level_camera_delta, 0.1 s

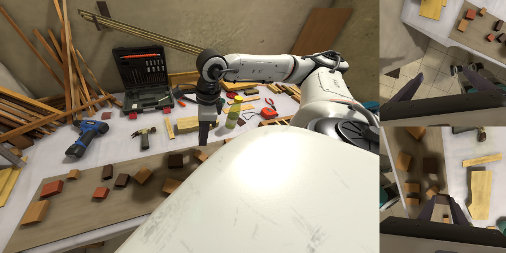R 49 370 310, 0 100 0, 2 0 100, 44. L -415 240 -145, 0 100 1, 68 0 73, 128. Base. Camera 465, 0 71 70, 100 0 0

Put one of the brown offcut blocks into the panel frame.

R552500517500496499490 L500500500500500500500 B500500500
